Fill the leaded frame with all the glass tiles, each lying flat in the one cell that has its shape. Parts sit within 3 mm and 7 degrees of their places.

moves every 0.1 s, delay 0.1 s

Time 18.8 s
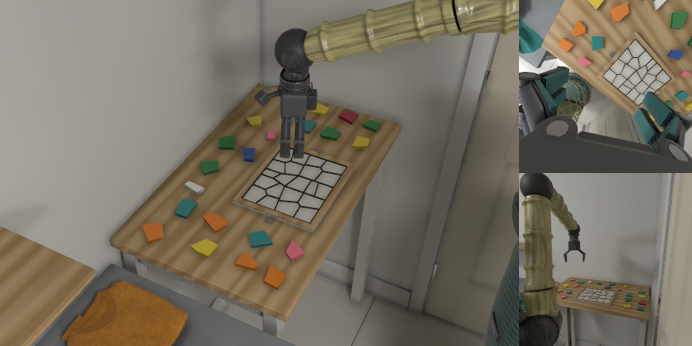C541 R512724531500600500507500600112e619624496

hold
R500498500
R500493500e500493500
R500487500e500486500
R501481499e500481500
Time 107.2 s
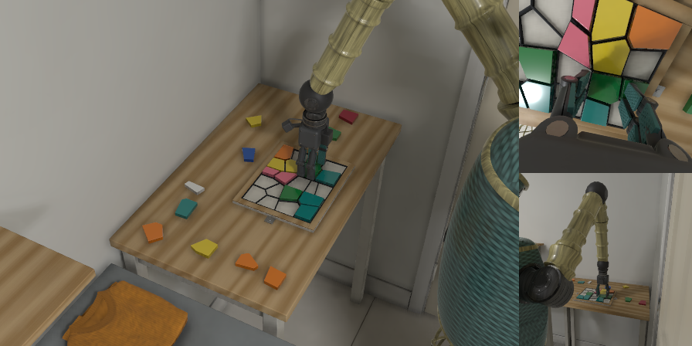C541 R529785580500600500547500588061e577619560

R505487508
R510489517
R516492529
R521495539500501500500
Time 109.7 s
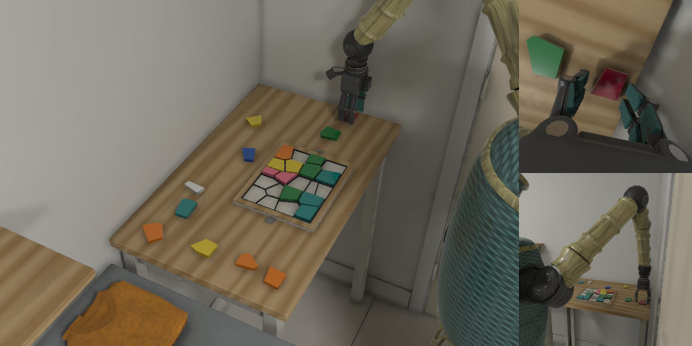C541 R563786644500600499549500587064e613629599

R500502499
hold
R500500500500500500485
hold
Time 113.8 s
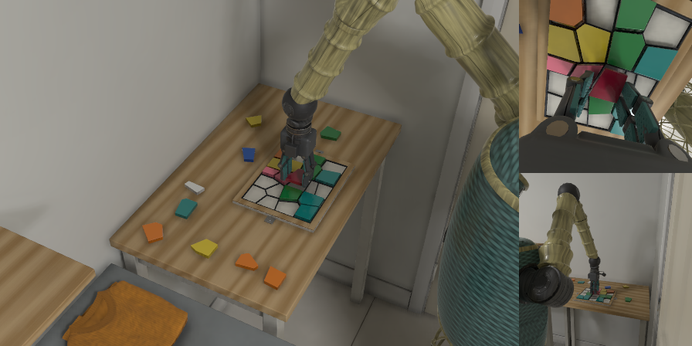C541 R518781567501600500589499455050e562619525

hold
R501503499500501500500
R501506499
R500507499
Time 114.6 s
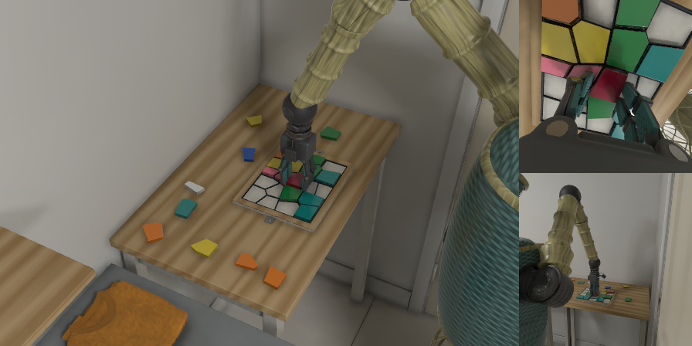C541 R518784567501600500589499454050e560621527

R500500500500500500506
hold
hold
hold
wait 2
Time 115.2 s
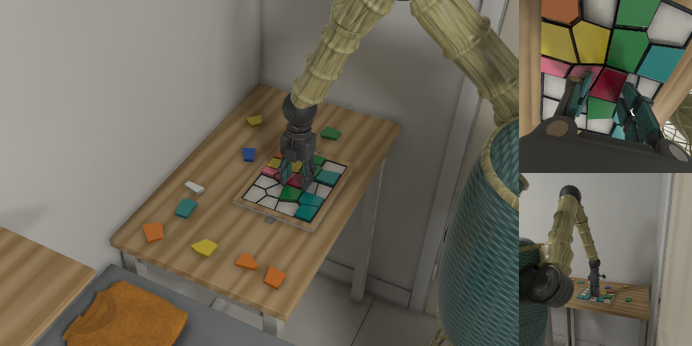C541 R518785567501600500589499454056e560621527

hold
hold
R501495499
R500490501500500500504
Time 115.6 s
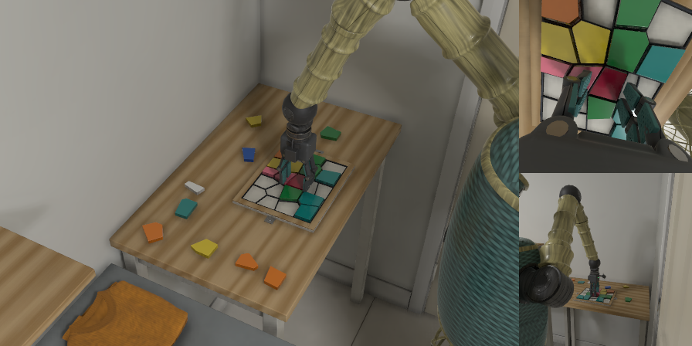C541 R518784567501600500589499454056e560621527

R497488508500499500500
R493490516500497500500
R489493527499495500500
R485494537500494500500
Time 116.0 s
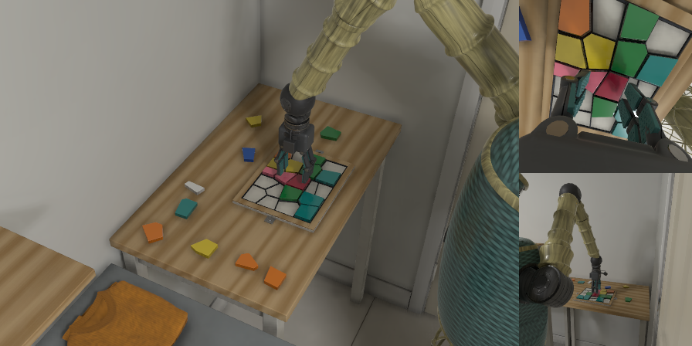C541 R517780570501600500590499456060e562619527

R483496545500492500500
R480498550500491500500
R478499554500490500500
R477500558501490500500
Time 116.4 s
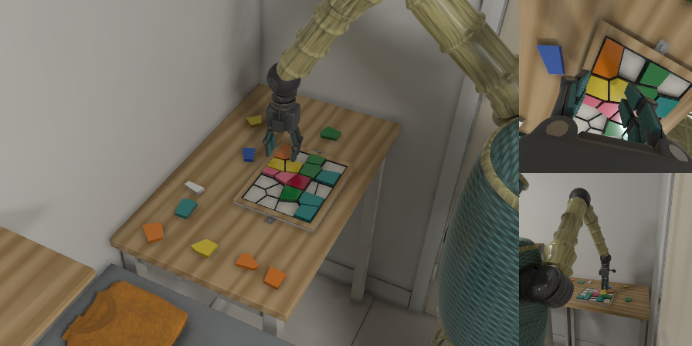C541 R508778592501600499595499468060e561624540

R477502558501490501500
R477503558501489501500
R478505556501490500500
R479507552501491500500
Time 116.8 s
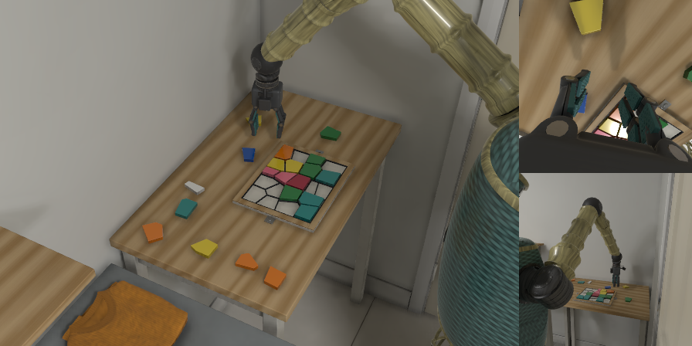C541 R498779618501600499599499484060e559635557

R481508545501492501500
R484508539500493501500
R488507530500495501500
R491505520501496501500
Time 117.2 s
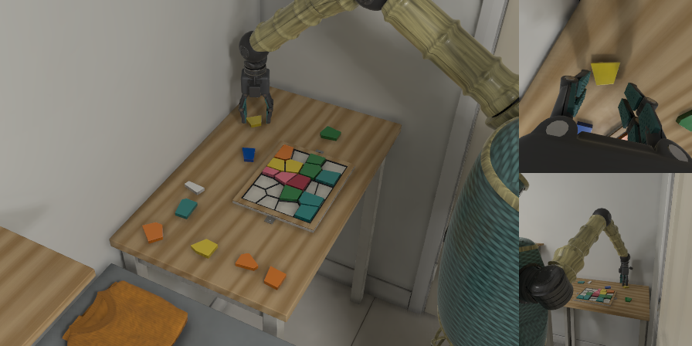C541 R490783637501600498600498496060e557648571

R495501509
R498499501
hold
hold
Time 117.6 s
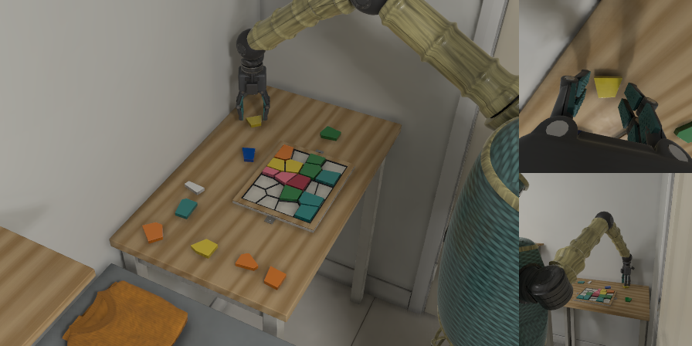C541 R489784641501600499600499498060e557653575

hold
R499504500
R499509499
R500511499
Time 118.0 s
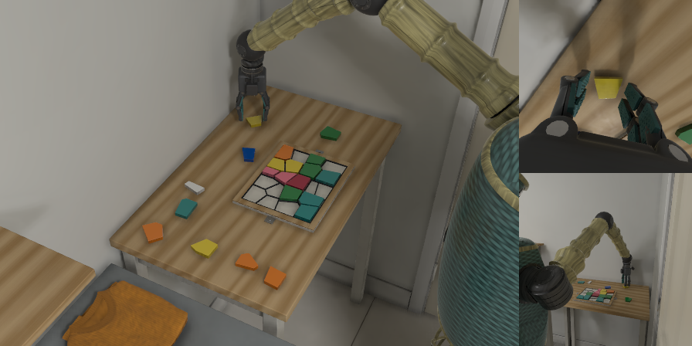C541 R488785641501600500600499498060e556653575

R500510500
R500506500
R500502499
hold
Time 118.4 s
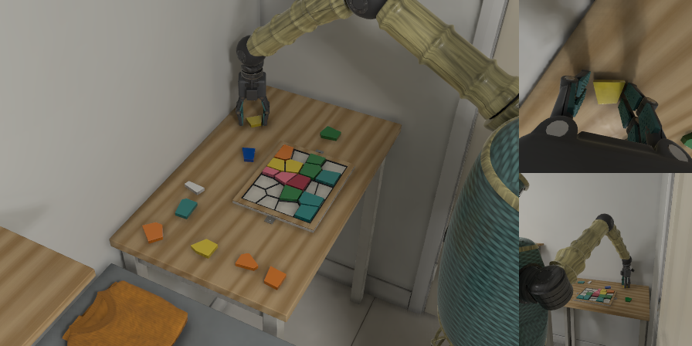C541 R488789641501600499600499498060e555656576

R500499499500500500487
hold
R500500500
hold
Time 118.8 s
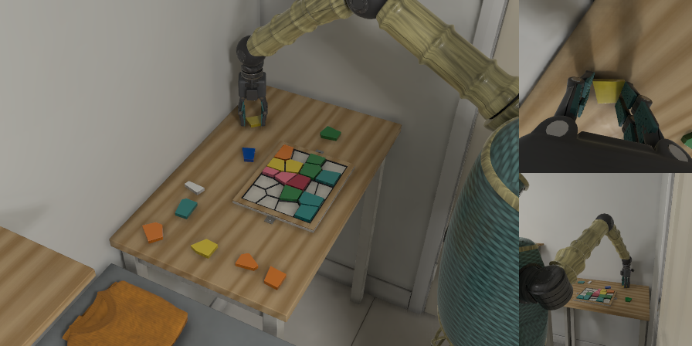C541 R488789641501600499600499498048e555655576

R500500500500500500497
hold
R500500500500500500496
R500500500500500500508
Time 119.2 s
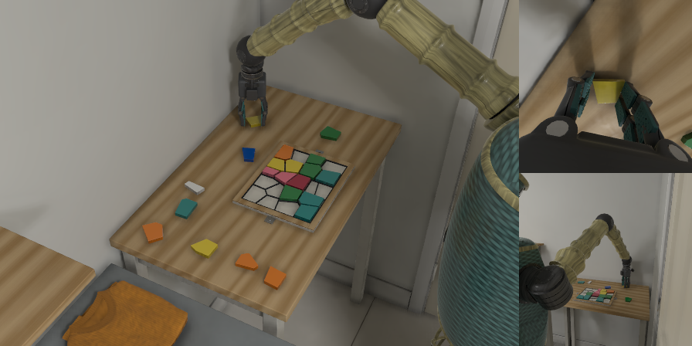C541 R488789641501600499600499498048e555656576

hold
hold
hold
R500490500
R500481498500499500500
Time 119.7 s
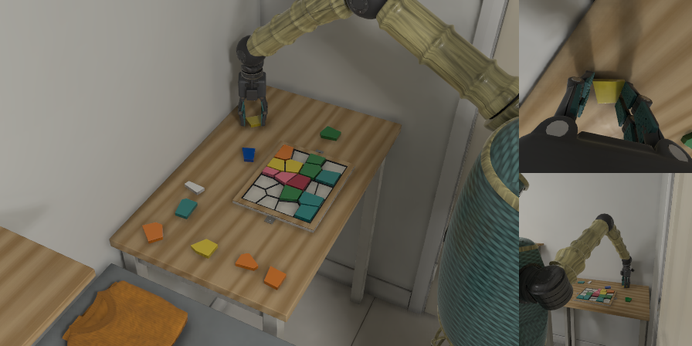C541 R488788641501600499600499498048e555656576

R501478491500494500500
R502483482500488500500
R503486472500480500500
R505490463500473500500
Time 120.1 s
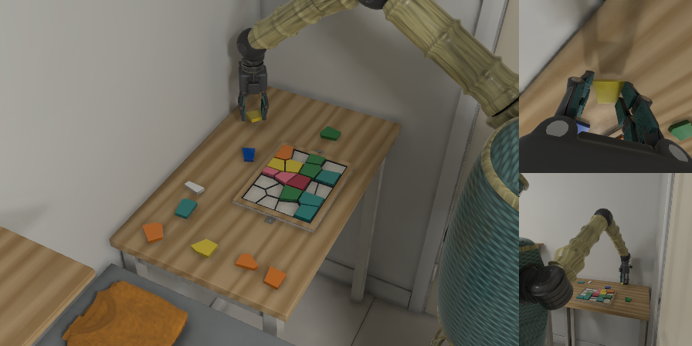C541 R489780636500600500599500512048e558649573

R506493455500466500500
R506495448500461499500
R507497442500457499500e517477494
R507499439499455500500e517480497
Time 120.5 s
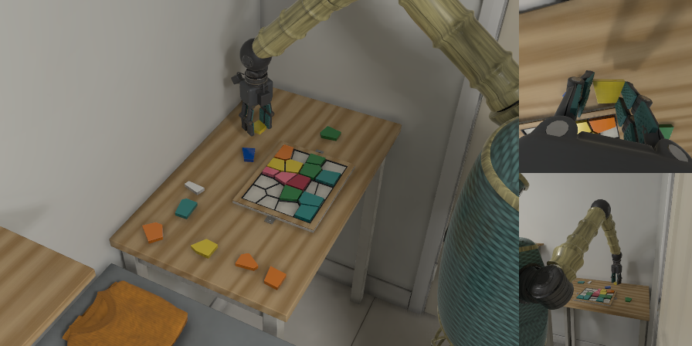C541 R492777615501600501579499562048e563637568

R508499437499453500500e515482497
R508500436499452499500
R507501435499452499500
R507502438499454500500
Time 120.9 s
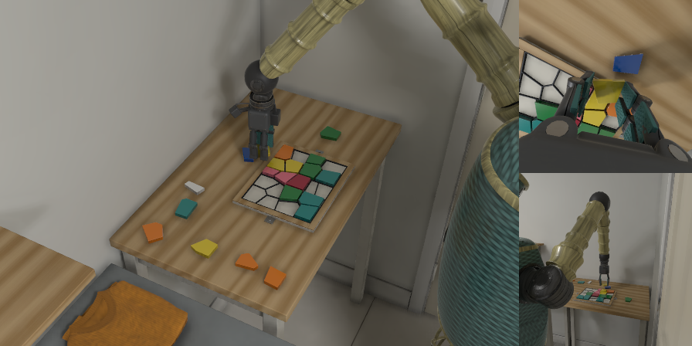C541 R495778587500600501517499599048e570629566

R507504442499456500500
R507506446499459499500
R506507452499464499500
R505506459499470500500
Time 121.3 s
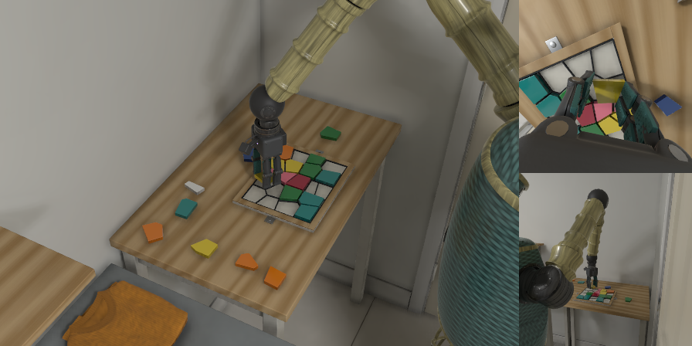C541 R498779562501600500453500588048e571626563

R504504469499478500500
R503503480500485500500
R501502489500492500500
hold
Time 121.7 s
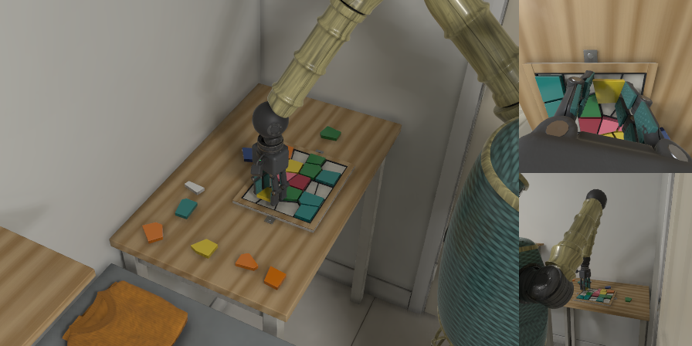C541 R500781550500600500428500570048e570626561

R500500500499500500500
hold
hold
hold
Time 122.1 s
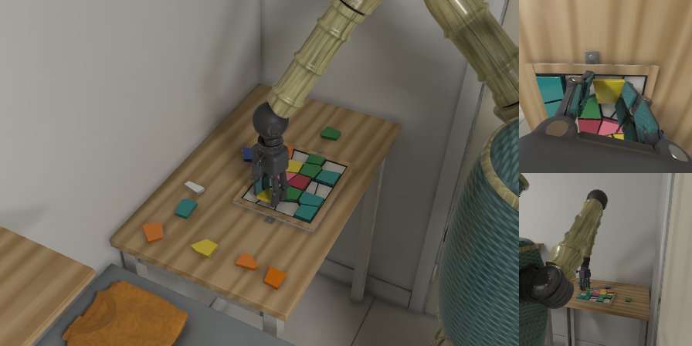C541 R500781550500600499428501569048e570626562

R500504500
R500508501501500500500
R500510501
R500509500
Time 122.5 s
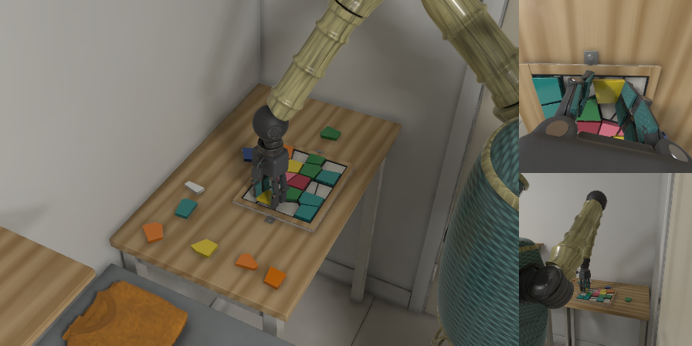C541 R500784550500600500428500569048e569627562

R500506500
R500503500
R500502500
R500501500500500500510
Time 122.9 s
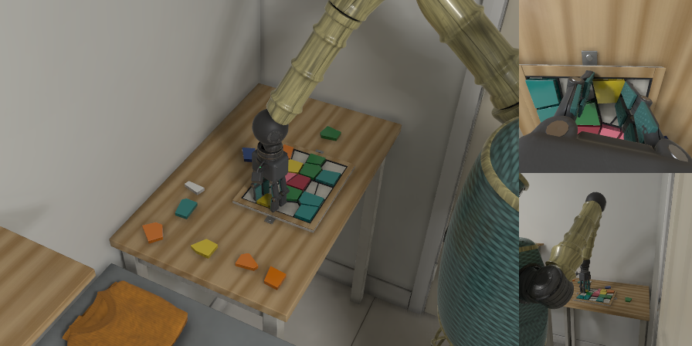C541 R500786550500600500428500569048e567629561

R500501500500500500506
hold
hold
hold
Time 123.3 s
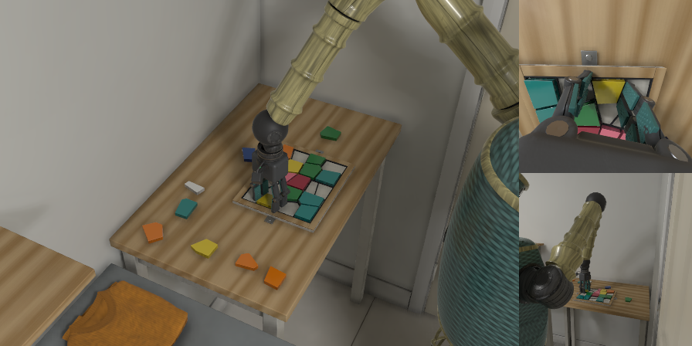C541 R500787550500600500428500569055e566629561

hold
R500493500
R499486499500500500516
R493485497500501500500
R484488494500503500500
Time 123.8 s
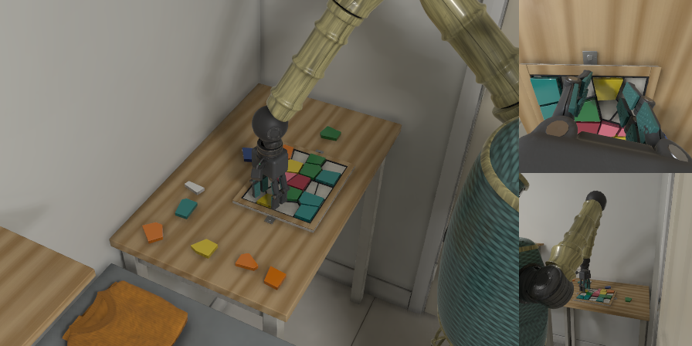C541 R499783550500600500428500569059e568627561

R472491490500505500500
R463493487500507500500
R457495485500508500500e479515489
R450497483500509500500
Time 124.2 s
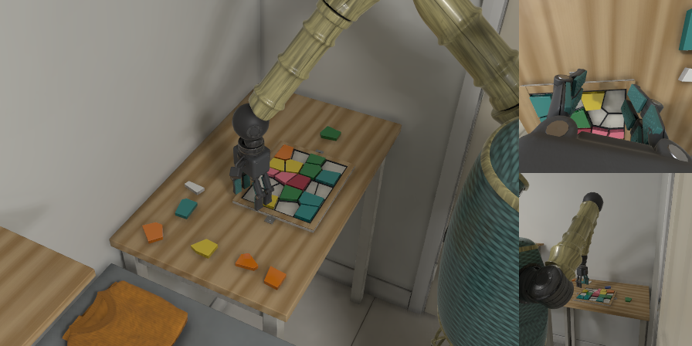C541 R486779545501600500434500576071e564629557

R446499482500510500500
R443500480500510500500
R441501479500510501500
R442503480500511501500
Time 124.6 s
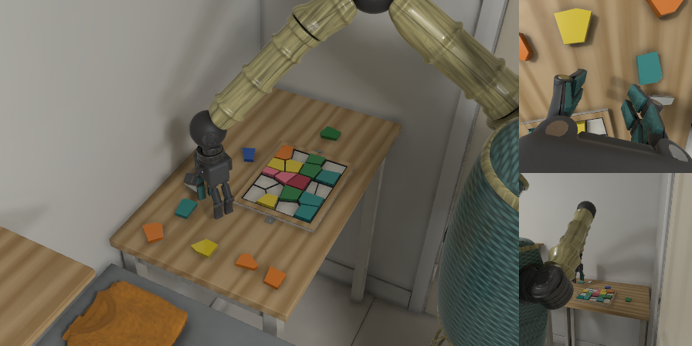C541 R462779537502600500447501585071e552639549

R445506482500510501500
R448508483500509501500
R454509484500508501500
R461508486501507501500e480536489
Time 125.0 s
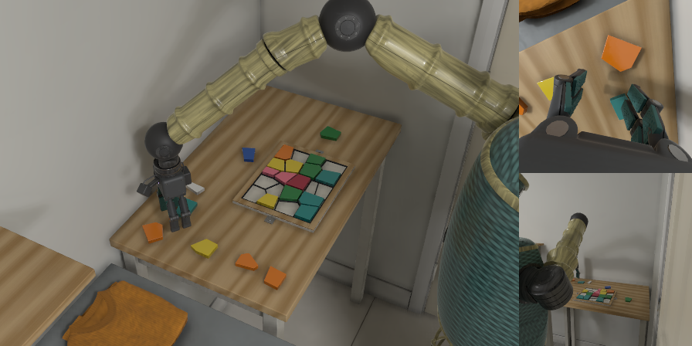C541 R438781529502600499460501592071e538654539

R470506490501506501500e486531498
R479505496500504502500e491521499
R489502498500502502500e496510498
hold
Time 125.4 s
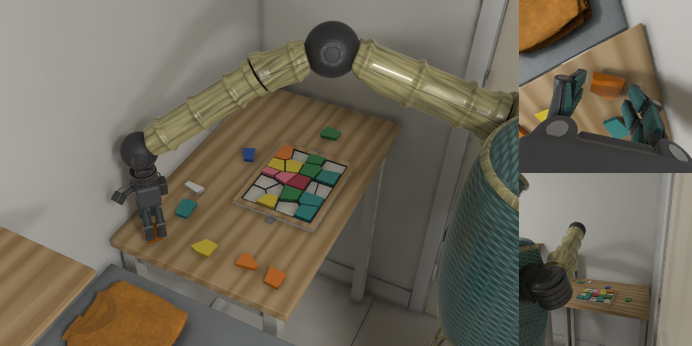C541 R426784525501600499467501594071e531668536

hold
R501500500500500500500
hold
R500500500
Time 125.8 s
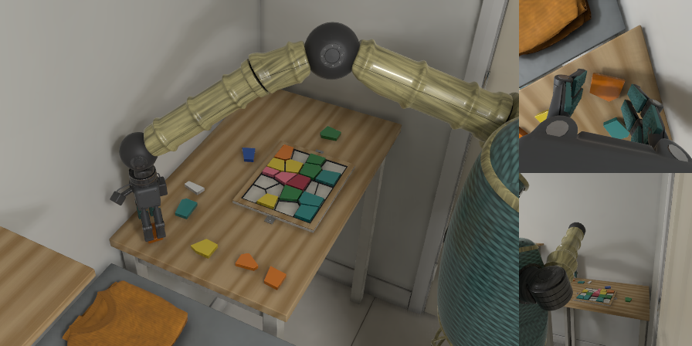C541 R426784524501600500467500594070e531669536

hold
hold
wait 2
R500505500
R499510500500499500500
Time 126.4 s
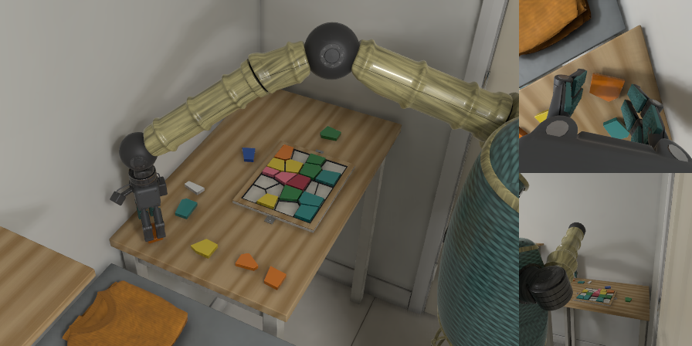C541 R426784525501600500467500594071e531669536

R499511500
R500509500
R501506499
hold
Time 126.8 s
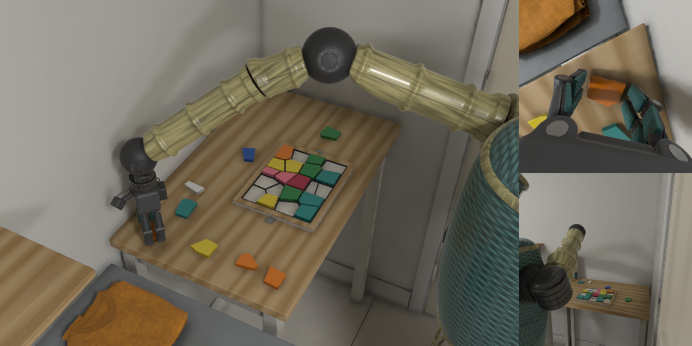C541 R425788525501600500466501594071e530672536

R500501500
R500500500500500500486
hold
hold
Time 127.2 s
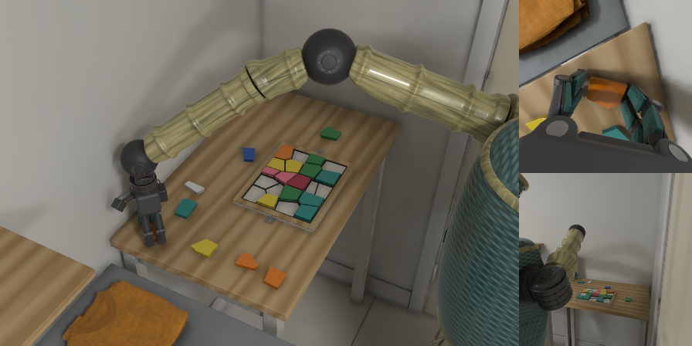C541 R425789525501600500466500594069e530672536

hold
hold
hold
R500491500
R502482501500501500500
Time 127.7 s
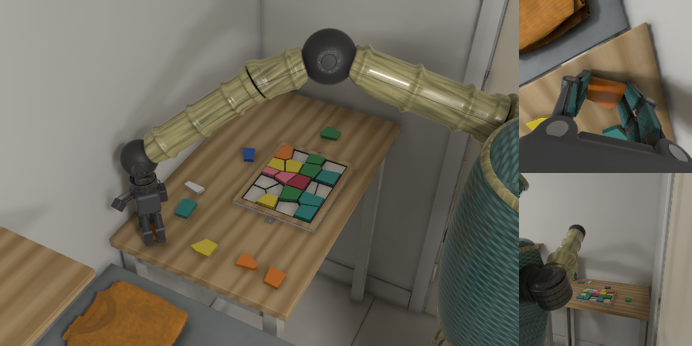C541 R425789524501600500466501594058e530672536

R509480505500504500500
R518483509500507500500
R528486515500511500500
R538489520500515500500
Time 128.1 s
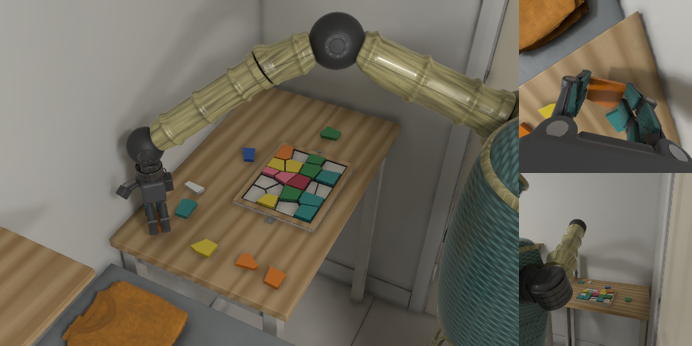C541 R431781527500600500474500597058e533664537

R547493524500519500500
R552496528500521500500
R555498529500522499500e526464512
R557501530500523499500
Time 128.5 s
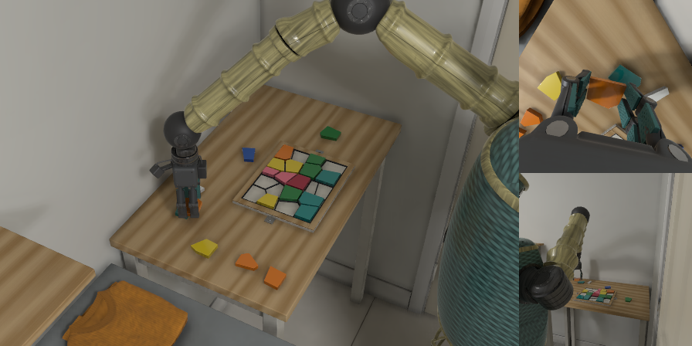C541 R452778539499600500503500600058e544646541

R557504530500523499500
R554504528500522499500
R549505526500520499500
R542505522500517499500
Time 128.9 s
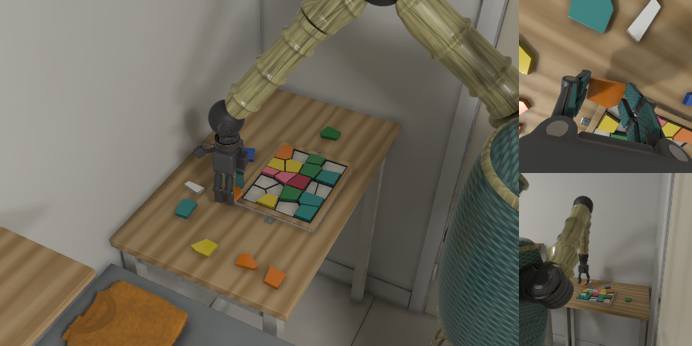C541 R476780551500600500537500593058e555632545

R532504517500513499500
R522502512500509499500
R511501506
hold
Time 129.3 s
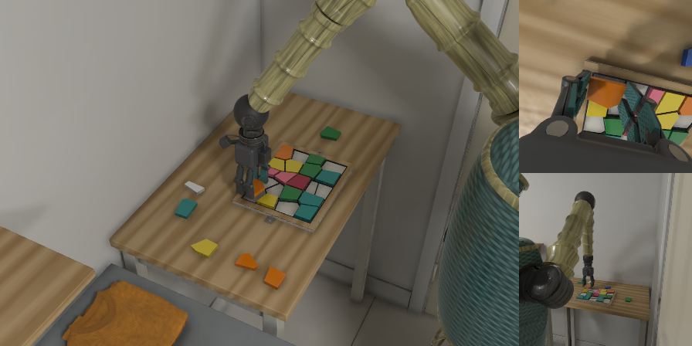C541 R489781558500600500553500585058e560627547

hold
hold
hold
hold
R500504500
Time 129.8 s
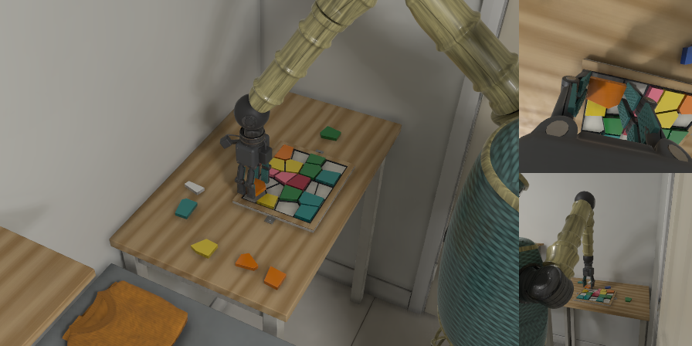C541 R489782558501600500553500585058e560627547

R500509499
R500510499
R500509500
R500506500
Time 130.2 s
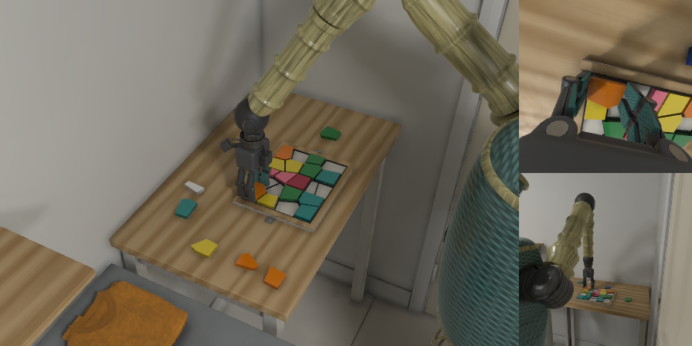C541 R489785558501600500553500585058e558629547

R500503500
R500501500
R500501500501500500506
hold
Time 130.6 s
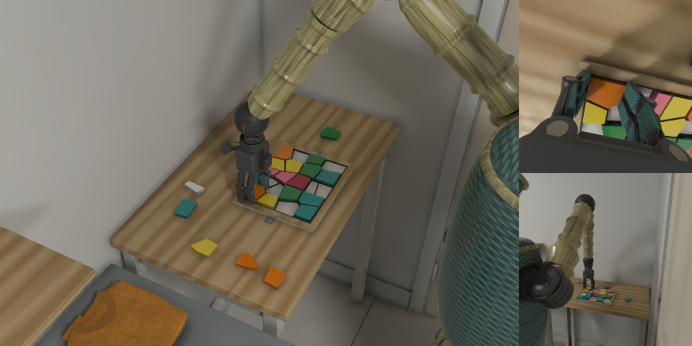C541 R489787558501600500553500585058e557630547

hold
hold
hold
hold
R501493499
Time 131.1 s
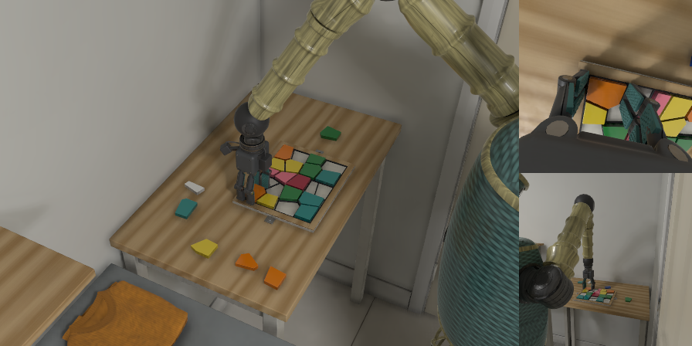C541 R489787559501600501553499585064e557630546

R499487499500500500508
R490486497
R479489494
R465493490500499500500
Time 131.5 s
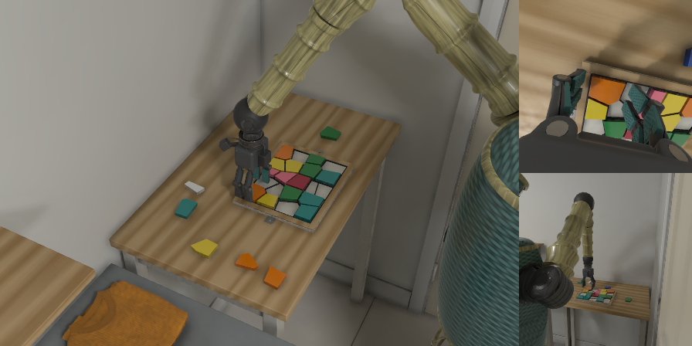C541 R488783558501600501553499585072e558629545

R455496487
R448500486500498500500e478525495
R445504485e475531496
R448506486499498501500e475532492
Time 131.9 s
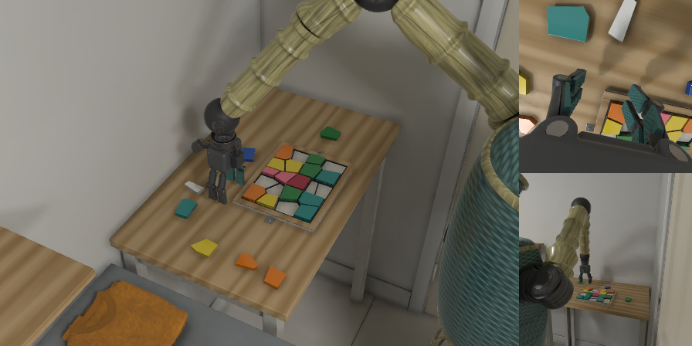C541 R469781553501600501551499586072e551636542

R452506487e477531491
R462505489500499501500e481526493
R473504492e487519495
R487502496500499501500
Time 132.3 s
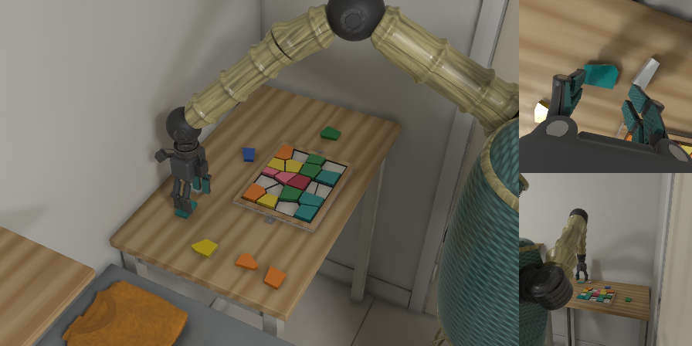C541 R448783547501600500549500587072e541650539

hold
R500499500
hold
hold
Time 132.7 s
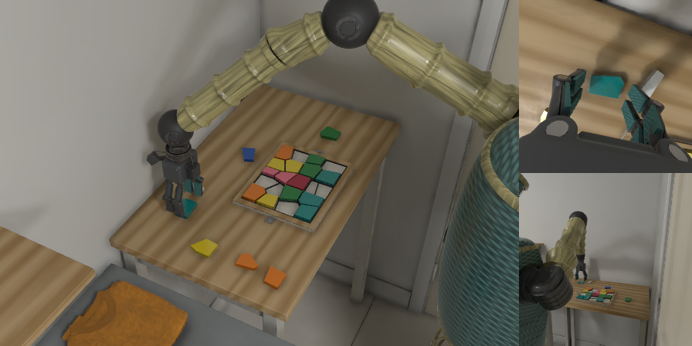C541 R445784546501600500549500587072e539652538

hold
hold
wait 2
R500504500
R500508500
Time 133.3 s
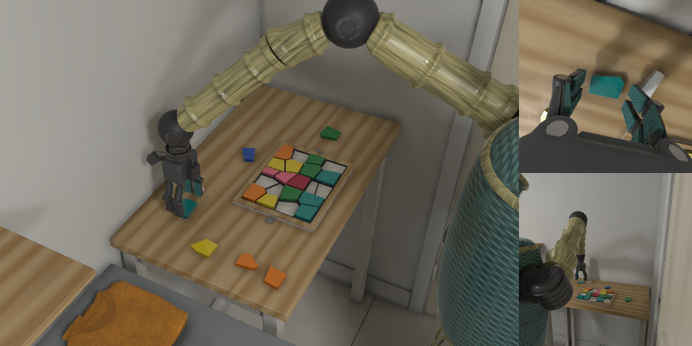C541 R444784546501600500549500587072e539652538

R500510500
R500509500
R500506500
hold
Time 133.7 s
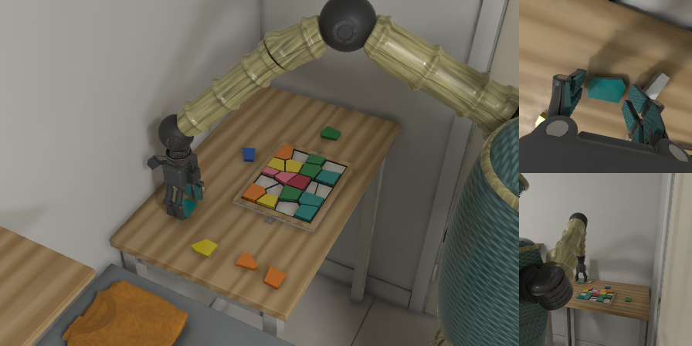C541 R444788546501600500549500587072e538654538

R500500500
R500500500500500500486
hold
hold
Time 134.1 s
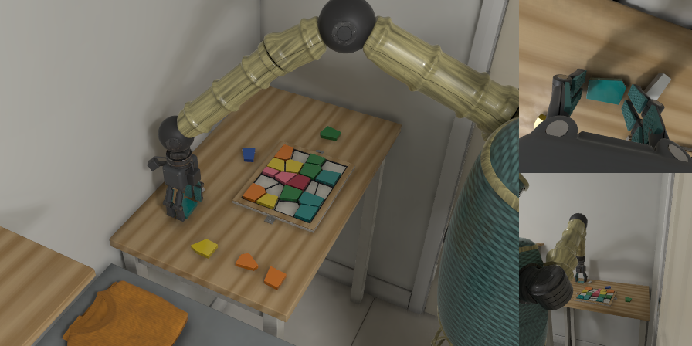C541 R444788546501600500549500587071e538655538

hold
hold
hold
R500489499
R501480500
